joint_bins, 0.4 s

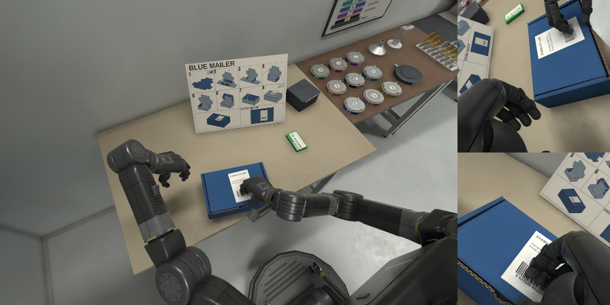R joints 45 -1 -54 109 -2 -103 66, 465 76 93, 12 20 -97, 99 -13 9, 24, tips 15 26 124, 21 65 125, 4 65 125, -13 64 122, -27 66 109. L joints 84 25 -41 42 78 -104 -76, 616 264 176, 0 13 -99, 0 99 13, 40, tips 15 -20 125, 21 -74 125, 4 -74 126, -12 -75 122, -28 -76 109. Torso joints 229. Base. Camera 265 290 885, 42 -28 -86, -54 -84 1

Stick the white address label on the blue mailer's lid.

140 127 129 132 137 117 130 19 128 136 126 128 124 127 128 125 127 128 129 128 128 130 128 127 129 128 130 128 128 129 105 128 128 128 128 128 128 128 128 128 128 128 128 128 128 128 128 128 128 128
